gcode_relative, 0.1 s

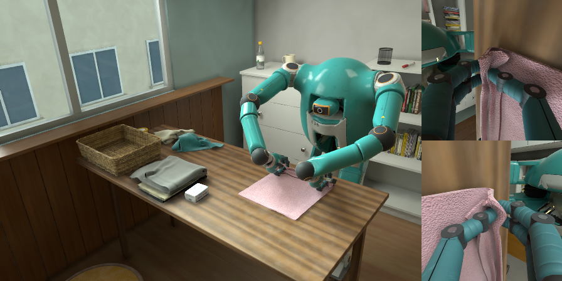R 374 -78 785, -81 -1 -58, -58 0 81, 0, tips 0 -1 144, 12 14 147, -12 14 147. L 376 127 787, -81 0 -58, 58 1 -81, 3, tips 0 3 143, 12 -16 147, -12 -18 148. Base. Camera 1603 653 1557, -66 -64 -40, -67 74 -6

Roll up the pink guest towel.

T1 G91 G1 X2.0 Y-0.6 Z-0.6 A0.1 B-0.2 C0.0 S0.0
T2 G91 G1 X2.4 Y0.3 Z-0.5 A0.0 B0.0 C0.0 S0.0
